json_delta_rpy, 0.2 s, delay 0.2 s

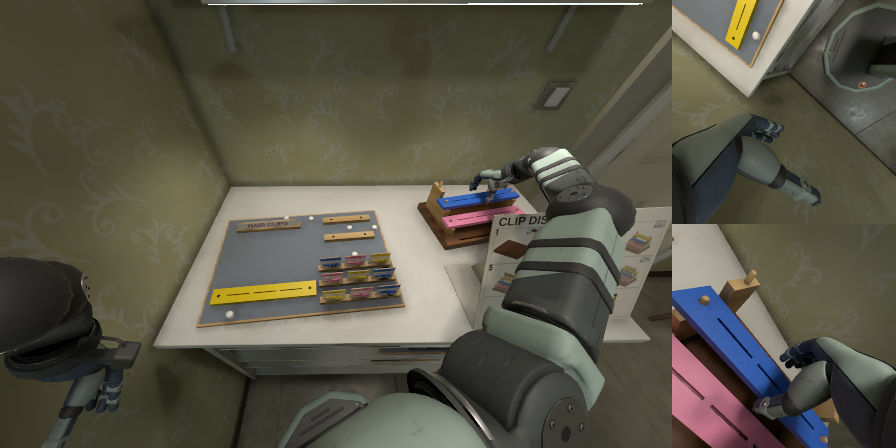R 442 -727 121, -2 -3 -100, 98 -22 -2, 59, tips 14 3 105, 18 74 105, 3 75 106, -11 87 103. L 265 248 226, -71 44 -55, -62 0 79, 81, tips 13 10 103, 18 -89 104, 3 -90 105, -11 -90 102. Base. Head -26 47. Camera 125 -38 607, 61 -29 -73, -43 -90 0

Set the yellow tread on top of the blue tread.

{"right": {"position": {"x": 0.0, "y": 0.6, "z": 4.2}, "grip": 0.75, "ring": {"ring_x": 0.0, "ring_y": -2.5, "ring_z": 0.1}}}
